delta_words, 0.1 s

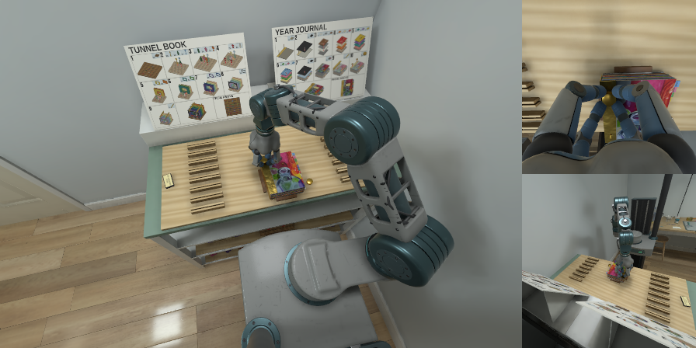R 13 655 474, 0 100 0, 84 0 -55, 22, tips 0 -20 158, 21 0 158, 0 21 158, -20 0 158. Base. Head -10 58. Camera 738, 0 85 53, 100 0 0

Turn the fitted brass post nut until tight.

R right 0 ccw 23 tipright 1 open 8t500495500i505500500m500505500r495500500 B500500500
